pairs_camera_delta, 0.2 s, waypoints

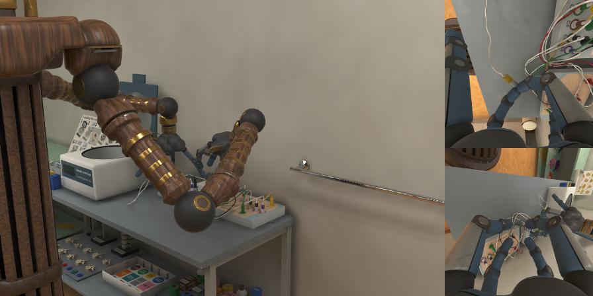R -46 76 1712, -51 57 64, 12 -69 71, 44, tips 0 -32 179, 32 0 179, 0 32 179, -32 0 179. L -209 113 1955, 2 97 24, 1 -24 97, 0, tips 0 7 165, 136 0 166, 0 -8 165, -129 0 170. Base. Camera 755, -1 -97 -24

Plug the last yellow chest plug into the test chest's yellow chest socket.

R: position x=+0 y=+0 z=+0 rotation rx=+0.0 ry=+0.0 rz=+0.0 grip=+1 thumb thumb_x=+0 thumb_y=+0 thumb_z=+0 index index_x=+0 index_y=+0 index_z=+0 middle middle_x=+0 middle_y=+1 middle_z=+0 ring ring_x=+0 ring_y=+0 ring_z=+1 | L: position x=+1 y=-7 z=-2 rotation rx=-0.1 ry=-10.2 rz=-2.4 thumb thumb_x=+0 thumb_y=-14 thumb_z=-12 index index_x=-1 index_y=+0 index_z=+0 middle middle_x=+0 middle_y=+20 middle_z=-18 ring ring_x=+3 ring_y=+0 ring_z=+2 | base forward=+0 left=+0 turn_left=+0.0
